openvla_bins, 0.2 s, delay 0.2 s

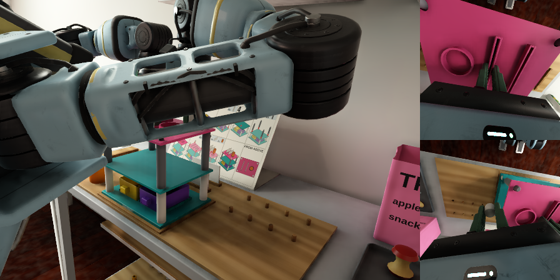R -35 -47 609, -4 96 29, -95 -13 28, 21. L -148 -53 755, -5 96 28, -77 -22 60, 11. Base. Camera 417, 5 -96 -29

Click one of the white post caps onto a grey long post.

113 129 131 127 133 131 28 128 128 128 128 128 128 0 128 128 128
